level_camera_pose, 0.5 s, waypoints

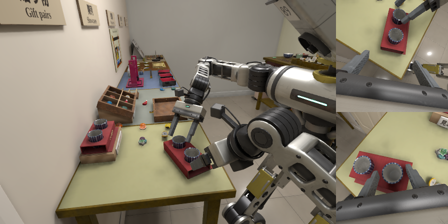R 30 359 539, -40 75 -53, -80 0 60, 63. L 107 318 368, -29 77 58, 89 0 45, 103. Base. Camera 1248, -1 44 90, 100 3 0
R508590385460575447420500560063 L527579342471577558589500545103 B500500500

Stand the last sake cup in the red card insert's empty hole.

R513572392460575447420500560100 L526580342472577557589500545103
